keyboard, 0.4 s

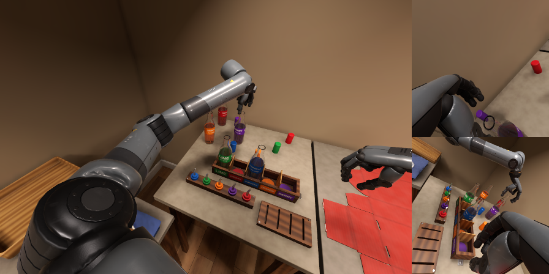R 395 359 248, -4 100 4, -61 -6 79, 16, tips 17 31 124, 25 64 125, 6 63 125, -13 40 67. L 182 380 674, 4 100 5, -61 6 -79, 64, tips 17 -6 124, 27 -87 124, 6 -87 125, -13 -40 66. Base. Head 38 40. Camera 602, 0 64 77, 100 0 0

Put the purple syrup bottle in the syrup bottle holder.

L> f5
